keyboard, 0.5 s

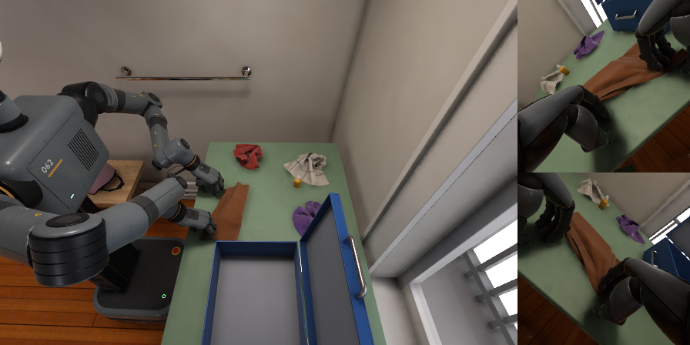R -222 806 435, -10 100 -1, 99 10 7, 26, tips 17 25 124, 25 68 124, 6 68 125, -14 68 121. L -212 806 600, -10 99 2, -98 -10 16, 26, tips 16 -25 124, 25 -68 124, 6 -68 125, -14 -68 121. Base. Camera 825, -2 76 65, 100 2 0

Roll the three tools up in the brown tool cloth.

R> a3 r2 w1 index 0 0 1 L> a4 index 0 1 0
